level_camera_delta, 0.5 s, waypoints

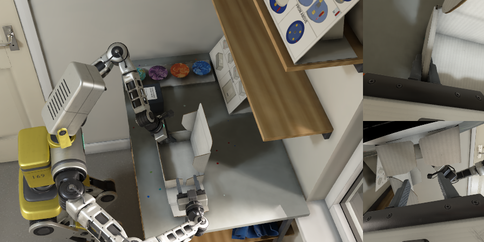R 83 1545 904, -21 9 97, -98 3 -21, 59. L 27 1604 1150, 57 82 12, 20 0 -98, 9. Base. Camera 2433, 3 79 61, 100 -4 0

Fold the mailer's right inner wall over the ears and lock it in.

R507500448467480447491 L501519500500500500497 B500500500
